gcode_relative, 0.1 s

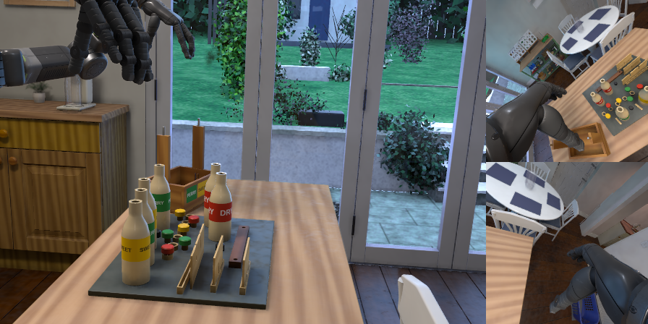R 597 -301 456, -1 1 -100, 94 -34 -1, 96, tips 15 -12 123, 21 106 124, 4 106 125, -13 107 122, -28 104 102. L 420 413 457, 0 1 -100, -100 0 0, 96, tips 15 12 123, 21 -106 124, 4 -106 125, -13 -107 122, -28 -104 102. Base. Camera 892 -915 494, -19 96 -23, 98 20 4

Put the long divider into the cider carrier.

T1 G91 G1 X-0.8 Y3.3 Z1.2 A-0.3 B-0.1 C0.0 S96.0
T2 G91 G1 X-0.5 Y3.1 Z-0.7
M100 (base) 0.3 -1.7 -0.1
